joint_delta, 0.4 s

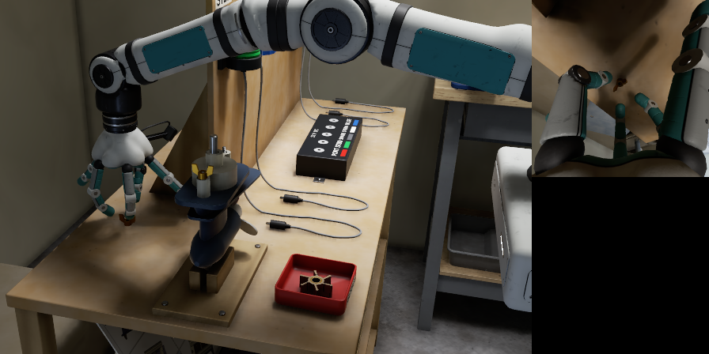R joints 9 72 40 0 67 -97, 791 -110 44, 0 0 -100, 3 100 0, 50, tips 0 -33 147, 112 -36 130, 19 27 147, -19 27 147, -112 -36 130. Torso joints 697. Base. Camera 278 882 606, 22 -88 -42, -97 -25 2

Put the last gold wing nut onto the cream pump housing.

R500526487499488469489t500506500i502499498m496495500r504495500l499499498 B500500500
